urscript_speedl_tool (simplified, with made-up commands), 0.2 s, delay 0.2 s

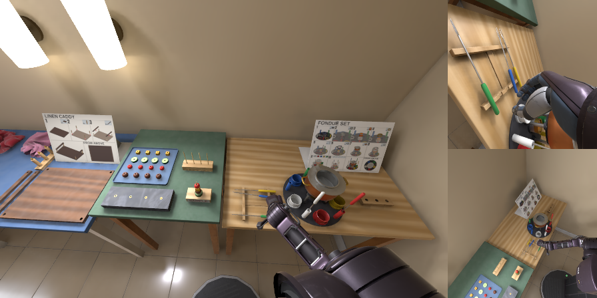R 225 715 302, 42 91 3, -17 5 99, 18, tips 12 24 104, 18 54 105, 3 55 105, -10 55 102, -23 57 92. Base. Head -17 47. Camera 822, 0 73 68, 100 0 0

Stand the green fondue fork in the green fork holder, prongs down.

speedl(in_tool([0.065, 0.012, 0.052, -0.01, 0.62, 0.21]), a=5)
rq_move(197)
set_thumb([0.000, 0.000, 0.000])
set_index([0.000, 0.000, 0.000])
set_middle([0.000, 0.000, 0.000])
set_ring([0.000, 0.000, 0.000])
set_little([0.000, 0.000, 0.000])
set_base([0.000, 0.000, 0.00])
set_head([0.00, 0.00])
